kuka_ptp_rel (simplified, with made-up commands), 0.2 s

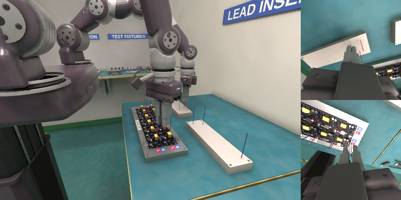R joints -8 11 42 111 0 16 -24, 347 -148 116, 0 0 -100, 54 -84 0, 12. L joints -10 51 22 66 0 41 -21, 544 103 77, 0 0 -100, -52 -85 0, 0. Torso joints 880. Base. Camera 228 -516 326, 20 92 -35, 97 -22 -2

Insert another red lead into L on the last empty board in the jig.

R: PTP_REL {A1 -0.05, A2 -1.71, A3 -0.96, A4 0.94, A5 0.04, A6 1.70, A7 0.02}
L: PTP_REL {A1 -0.12, A2 -2.15, A3 -0.28, A4 1.11, A5 -0.01, A6 1.29, A7 0.12}
